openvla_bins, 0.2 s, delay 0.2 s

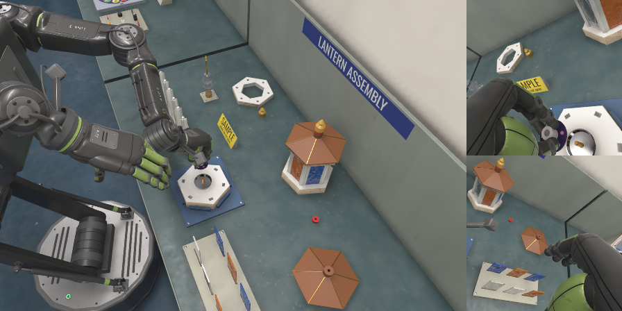R -183 34 641, 0 60 80, 100 -8 6, 96, tips 15 -12 123, 21 106 124, 4 106 125, -13 107 122, -28 104 102. L -93 14 1016, -1 60 80, -60 63 -48, 8, tips 15 -33 124, 25 -54 126, 6 -56 125, -10 -43 56, -22 -42 51. Base. Camera 1731, 0 -61 -80

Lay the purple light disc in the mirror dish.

128 128 128 128 128 128 255 128 128 128 128 128 128 128 128 128 128 128 128 128 128 128 128 137 139 128 129 129 0 128 128 128 128 128 128 128 128 128 128 128 128 128 128 128 128 128 128
